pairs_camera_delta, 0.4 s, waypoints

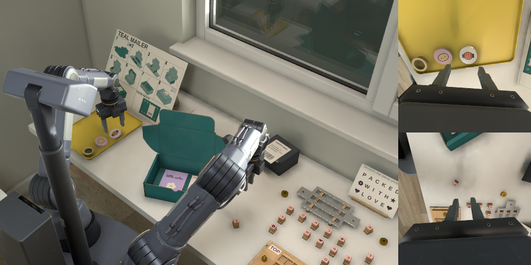R 155 165 1560, 0 75 67, 57 -54 61, 26. L -342 -25 1944, 0 75 66, 82 -37 43, 62. Base. Camera 1343, 0 -75 -66

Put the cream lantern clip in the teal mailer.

R: position x=+0 y=+0 z=+0 | L: position x=-4 y=-11 z=+18 rotation rx=+0.4 ry=-2.3 rz=-2.0 | base forward=+0 left=+0 turn_left=+0.0
